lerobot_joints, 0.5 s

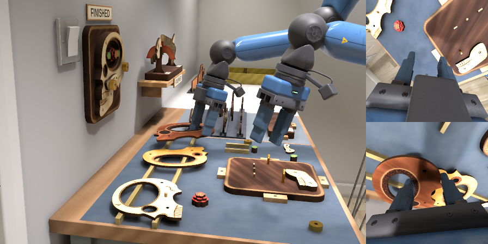R joints -23 23 58 4 -65 -18, 575 7 68, 22 16 -96, -64 77 -2, 54. L joints 11 -14 115 0 -85 -60, 404 281 138, 27 6 -96, -72 -65 -25, 48. Torso joints 845. Camera 454 1082 371, 15 -95 -25, -99 -17 3
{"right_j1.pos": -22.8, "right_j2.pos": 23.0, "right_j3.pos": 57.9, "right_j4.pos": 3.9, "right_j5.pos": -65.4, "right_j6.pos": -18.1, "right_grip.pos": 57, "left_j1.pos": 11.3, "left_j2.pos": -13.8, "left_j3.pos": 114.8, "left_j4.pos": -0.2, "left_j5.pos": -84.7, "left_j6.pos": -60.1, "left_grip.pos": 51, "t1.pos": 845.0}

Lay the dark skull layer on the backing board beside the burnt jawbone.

{"right_j1.pos": -27.1, "right_j2.pos": 18.5, "right_j3.pos": 67.2, "right_j4.pos": 7.2, "right_j5.pos": -73.8, "right_j6.pos": -34.2, "right_grip.pos": 52, "left_j1.pos": 11.3, "left_j2.pos": -13.8, "left_j3.pos": 114.8, "left_j4.pos": -0.2, "left_j5.pos": -84.7, "left_j6.pos": -60.1, "left_grip.pos": 51, "t1.pos": 845.0}
